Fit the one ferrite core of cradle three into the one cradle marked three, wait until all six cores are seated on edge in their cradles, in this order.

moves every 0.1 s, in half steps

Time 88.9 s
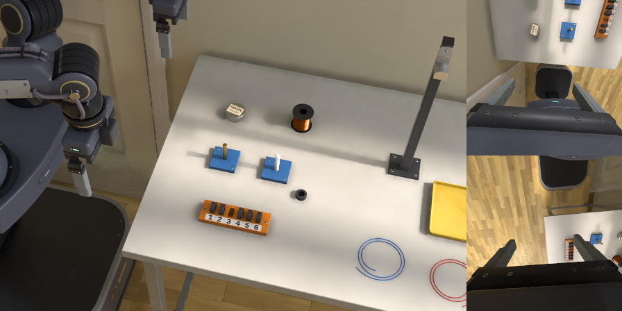C553 R443746434500600500525500597110e365684428 L473749521500600500475500403110e414684572

R499498502500500500460 L497498500
R509506505501498498460
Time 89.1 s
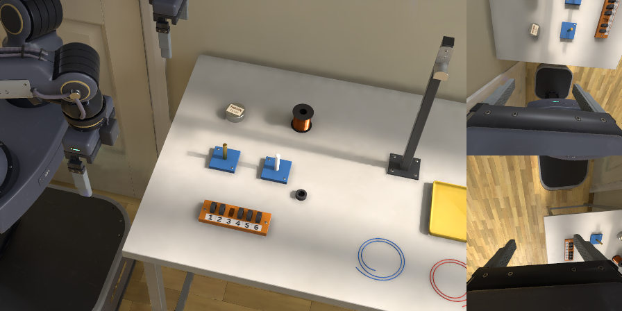C553 R443746434500600500525500597110e365684428 L473749521500600500475500403110e414684572

R528516510501496496460
R549528516501492493500 L499500502
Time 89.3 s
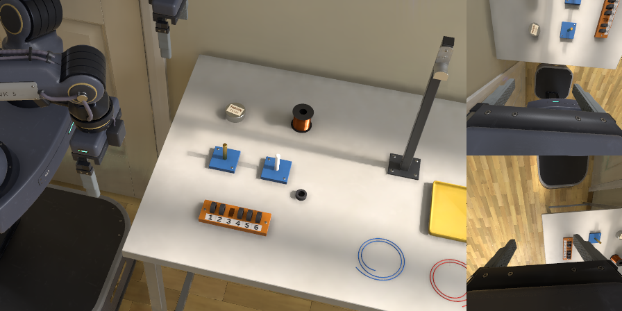C553 R447748436502600501523499597101e367684428 L473749521500600500475500403110e414684572

R566536523502488491500
R581546527504484488460
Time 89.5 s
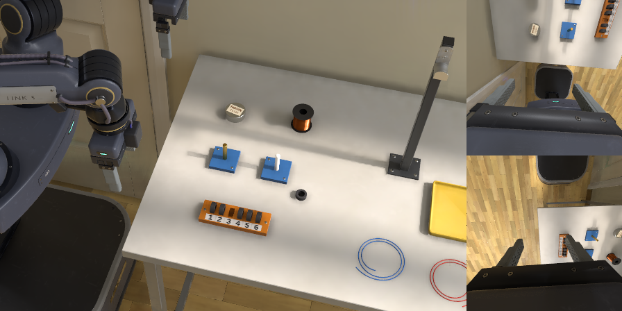C553 R455753438505600502518497598073e373685427 L473749521500600500475500403110e414684572

R590552529505482484462
R591552530505480481500
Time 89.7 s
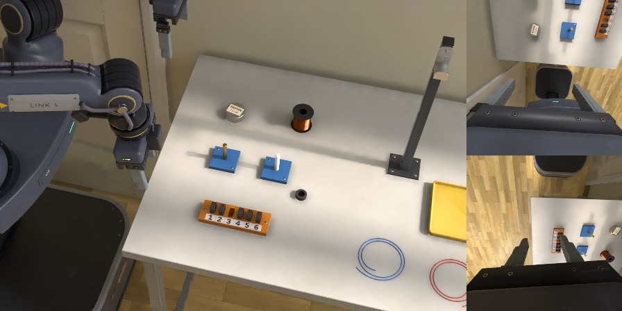C553 R465758441510599504511495599053e381687425 L473749521500600500475500403110e414684572

R593554531505478481500
R593554531505476478500
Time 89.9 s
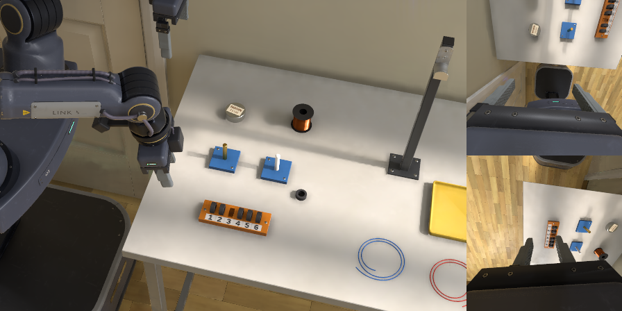C553 R475764444516598507502492600042e389689425 L473749521500600500475500403110e413684572

R596556531506474477500
R594554530506474477500
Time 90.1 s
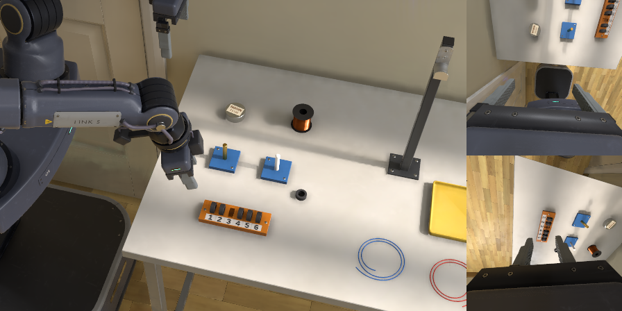C553 R486770447523597511492490599042e396693424 L473749521500600500475500403110e413684572

R593554529506472477500
R591554530507472475500
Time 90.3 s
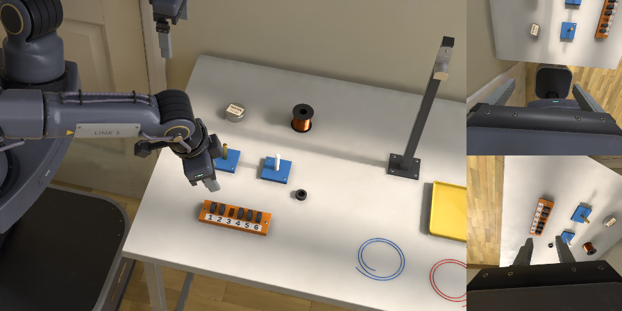C553 R496776450529594516480490597042e404697423 L473749521500600500475500403110e413684572

R591556530507470475500
R590556529507470475500
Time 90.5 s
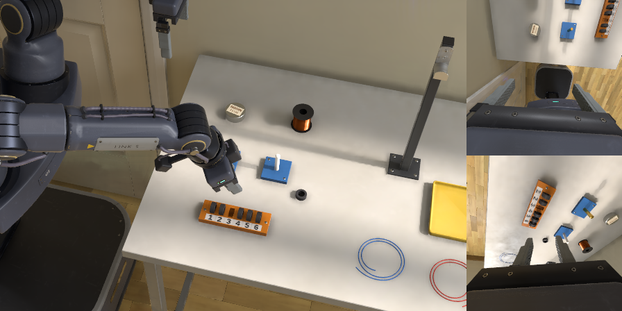C553 R505783454535591522469489594042e411703421 L473749521500600500475500403110e413684572

R587554529507472475500
R585556528507470472500
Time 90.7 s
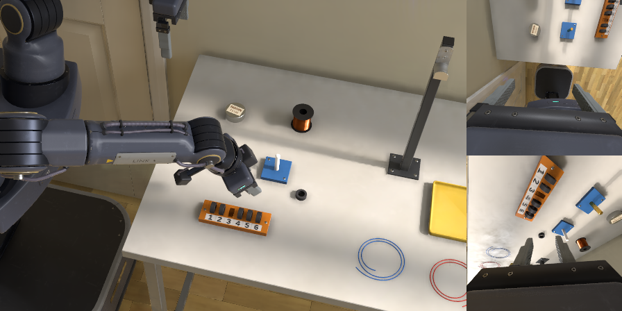C553 R515789457540587528458490590042e418710420 L473749521500600500475500403110e413684572

R583554528507470472500
R577554526507472475500
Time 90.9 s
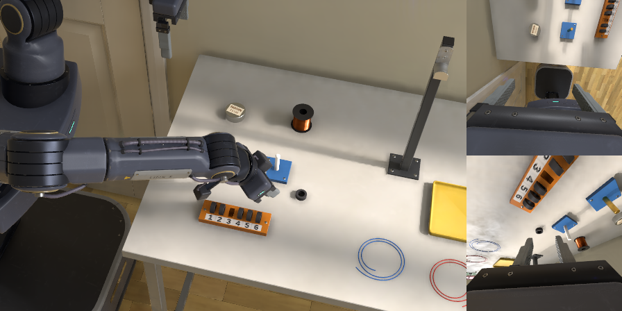C553 R524795460544582535448492585042e424720418 L473749521500600500475500403110e413684572

R572552525507472475500
R564552523506474477500
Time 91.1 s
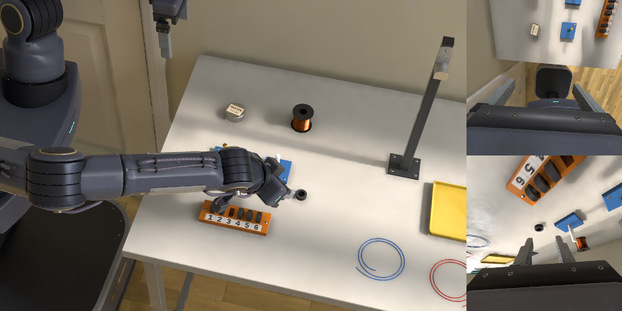C553 R531801462547578542438495579042e430730417 L473749521500600500475500403110e413684572

R552546519505476478500
R539540516504482483500
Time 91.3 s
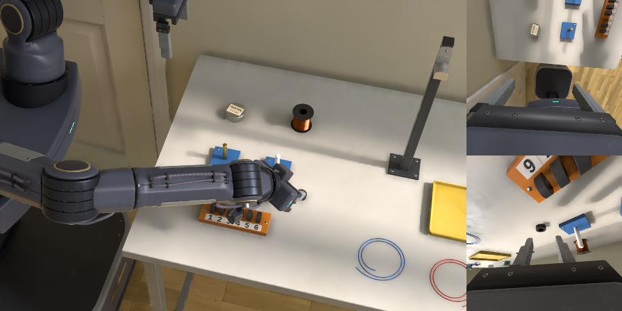C553 R536806464548574547432498573042e434739417 L473749521500600500475500403110e413684572

R527536511503488487500
R514524508503492493500
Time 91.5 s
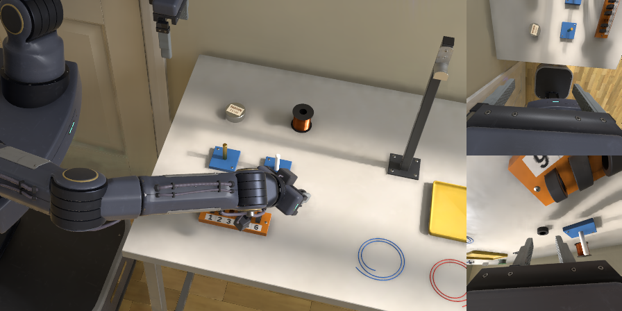C553 R539810466549571550429500570042e436746418 L473749521500600500475500403110e413684572

hold
hold
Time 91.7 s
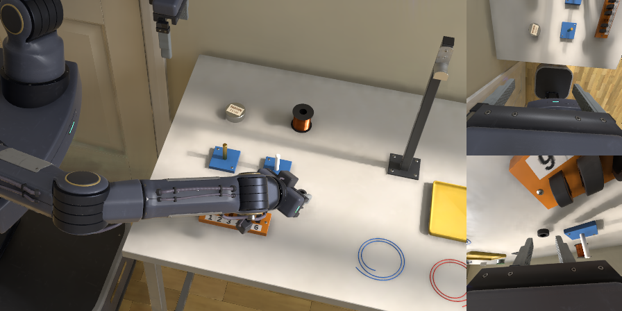C553 R539810466549571551428500570042e437748418 L473749521500600500475500403110e413684572

hold
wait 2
R497496500
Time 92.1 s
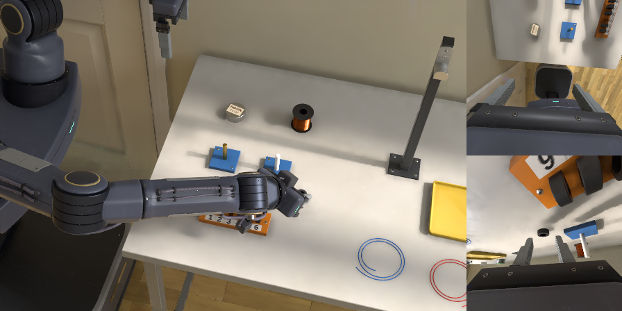C553 R539810466549571551428500570042e437748417 L473749521500600500475500403110e413684572

hold
hold
R499500502
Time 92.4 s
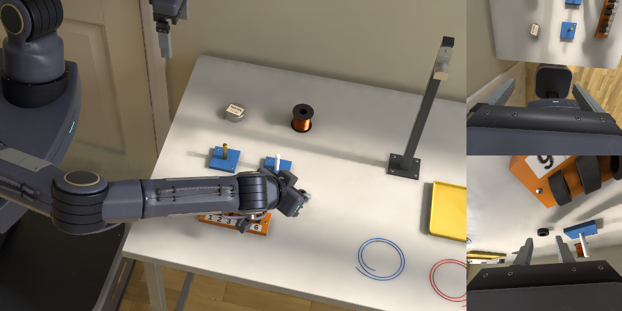C553 R539810466549571551428500570042e436748417 L473749521500600500475500403110e413684572

R502508504
R505518507
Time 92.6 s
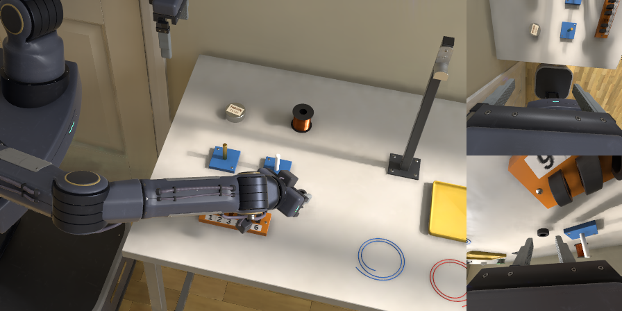C553 R539811466549571551428500570042e437749418 L473749521500600500475500403110e413684572

R507520508
R505516507
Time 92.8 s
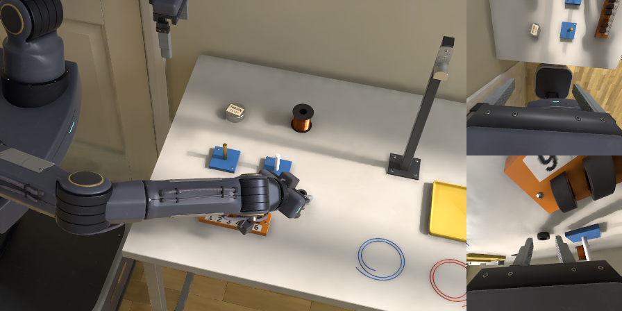C553 R540813467549571551428499570042e438751419 L473749521500600500475500403110e413684572

R503508503
R500504503
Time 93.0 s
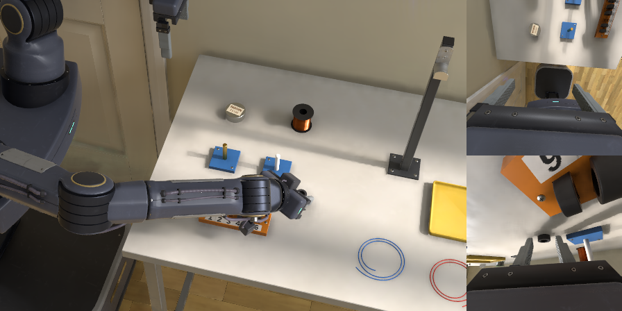C553 R541814467549571551428500570042e438752420 L473749521500600500475500403110e413684572

R499502502
hold
